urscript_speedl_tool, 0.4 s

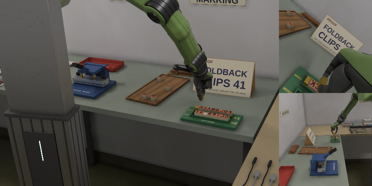R 216 710 1537, 4 100 1, 43 -3 90, 8, tips 16 30 124, 16 62 125, 6 45 63, -10 43 56. Base. Camera 813, -3 41 91, 100 6 0

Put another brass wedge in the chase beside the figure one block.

speedl(in_tool([0.063, -0.057, 0.066, 0.09, -0.08, 0.13]), a=5)
rq_move(255)
set_thumb([0.000, 0.000, 0.000])
set_index([0.000, 0.000, 0.000])
set_middle([0.000, 0.000, 0.000])
set_ring([0.000, 0.000, 0.000])
set_base([0.000, 0.000, 0.000])
